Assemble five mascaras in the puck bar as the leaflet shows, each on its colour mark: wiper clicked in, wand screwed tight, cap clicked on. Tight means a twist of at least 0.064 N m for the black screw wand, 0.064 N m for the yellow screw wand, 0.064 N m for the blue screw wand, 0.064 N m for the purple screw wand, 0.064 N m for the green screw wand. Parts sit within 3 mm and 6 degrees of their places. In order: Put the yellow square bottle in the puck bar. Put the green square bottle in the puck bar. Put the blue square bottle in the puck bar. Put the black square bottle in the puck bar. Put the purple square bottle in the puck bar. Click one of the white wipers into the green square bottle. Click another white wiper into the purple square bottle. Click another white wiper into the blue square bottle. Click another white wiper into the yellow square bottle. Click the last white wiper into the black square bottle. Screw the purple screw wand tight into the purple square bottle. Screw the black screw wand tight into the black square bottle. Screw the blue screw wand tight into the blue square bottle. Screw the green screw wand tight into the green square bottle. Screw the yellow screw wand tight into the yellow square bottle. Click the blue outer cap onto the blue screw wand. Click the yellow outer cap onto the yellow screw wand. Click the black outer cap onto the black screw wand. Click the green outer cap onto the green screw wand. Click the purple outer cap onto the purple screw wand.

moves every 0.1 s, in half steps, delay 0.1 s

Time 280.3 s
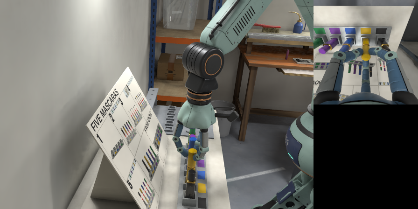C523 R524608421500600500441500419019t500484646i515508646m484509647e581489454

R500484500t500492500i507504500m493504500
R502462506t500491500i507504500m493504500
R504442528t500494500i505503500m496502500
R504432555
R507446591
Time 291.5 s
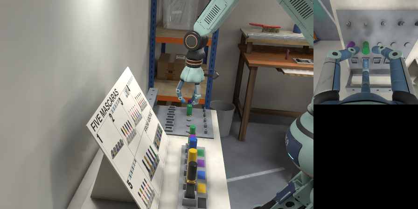C523 R534622538500600500441500419036t500474646i522513646m477513647e581492508

R502520499
R502524499t500505500i496498500m505497500
R500522500t500505500i496497500m505498500
R498514501t500505500i496497500m505498500
R500506500t500505500i496497500m505497500
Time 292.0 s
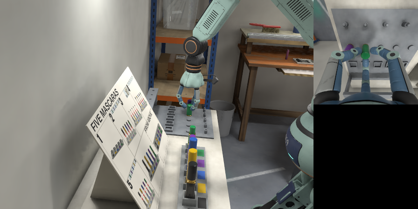C523 R534627538500600500441500419021t500482647i517509647m484509647e578495509

Rt500505500i496498500m505497500
Rt500503499i496498498m504498498
Rt500508496i490494495m511494494
R500500500t500513493i484491490m517490489
R500490497t500514493i483490490m518490489
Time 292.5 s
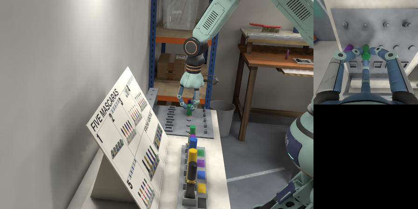C523 R534627538500600500441500419017t500484646i515508646m486509646e578495509

R498474491t500513493
R497458467i483491490m517490490
R494448439
R493442415
R490442399
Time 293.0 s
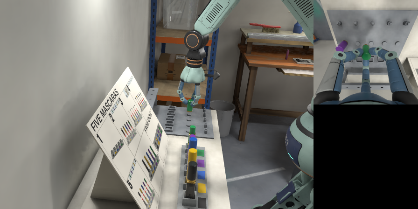C523 R533616526499600500441500419017t500485646i515508646m486509646e584486500

R490444389
R492448388
R489448385
R489450385
R489454385
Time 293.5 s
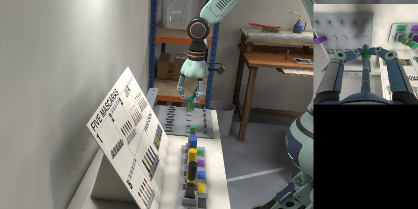C523 R530601496500600501441500419017t500485646i515508646m486509646e592477485

R489458385
R489464390
R489470400
R493484425
R495496451
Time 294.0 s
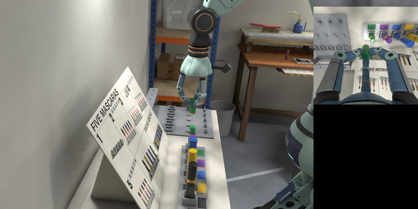C523 R528593469500600501441501419017t500485646i515508646m486509646e595475476

R497502477
hold
hold
hold
R504512502
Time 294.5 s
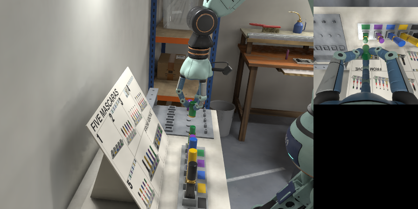C523 R527593466500600500441500419017t500485646i515508646m486509646e595475475

R510526503
R507536502
R503536500
R500530500
R500520500t500512494i482492490m516489490
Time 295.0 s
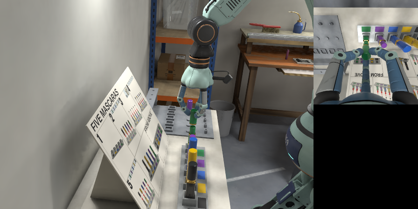C523 R529601466500600500441500419017t500485646i515508646m486509646e591478475

R500518500
R500520500
R500524500
R500526500
R500522500
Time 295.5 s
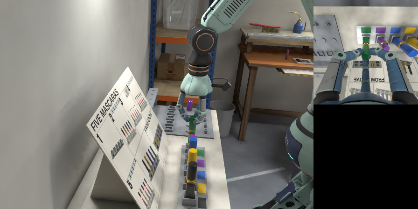C523 R529607466500600500441500419017t500485646i515508646m486508646e587480474

R500516500
R500514500
R500518500
R500516500
Ri484491491m517491490
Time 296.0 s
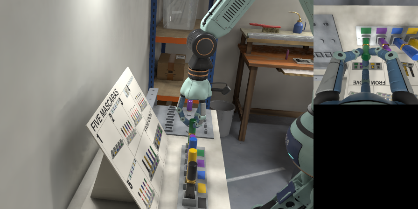C523 R529609466500600500441500419016t500485646i515508645m486508645e586481474

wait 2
R500508500t500506497i491495496m509495496
R500502500t500499500i499500500m500500501
R500502500t500498500i501501500m498501500
R500498500t500496500i503502500m497502500
R500484500t500492500i506504500m494504499
R501466504t500492500i508505500m493504500
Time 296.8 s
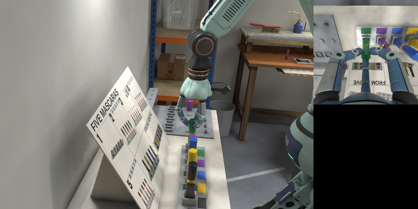C523 R529608466500600500441500419023t500481646i517509645m483509646e587480474

R502446526t500495501i505503501m495503501
R505438552i502501501
R506452584
R507474611
R508496625
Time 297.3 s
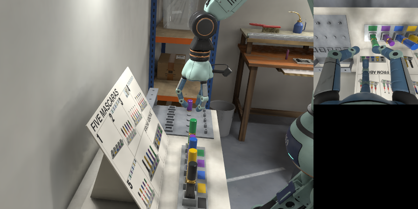C523 R530595480499600500441499419036t500475647i523513646m477513647e596475481

R509512627
R509524624
R508530625
R508536622
R509544620
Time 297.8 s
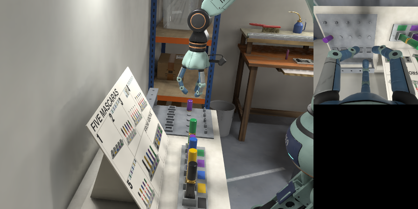C523 R532600514500600499441499419036t500475647i522513646m477513647e592479493

R507550618
R508556615
R506560604
R507562588
R505554559
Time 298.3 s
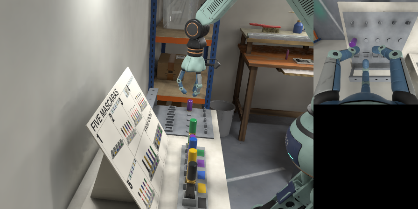C523 R535614544500600499441499419036t500475647i522513646m477513647e584490510

R502540532
R499522511
hold
R500502500
hold
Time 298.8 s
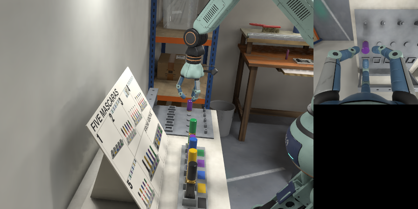C523 R535621550500600500441500419036t500475647i522513646m477513647e582494514

hold
hold
R502508499
R503514498t500505500i496498500m505497500
R502522499
R500524500t500505500i496498500m505497500
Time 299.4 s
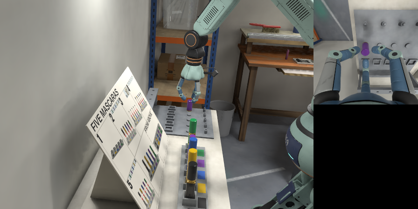C523 R536624550500600500441500419029t500478647i520512647m480511647e581495514

R500520500t500505500i496498500m505497500
R500514500t500505500i496498500m505497500
Rt500505500i496498500m505497500
Rt500501500i496497500m501499500
Rt500503499i497498499m505498498
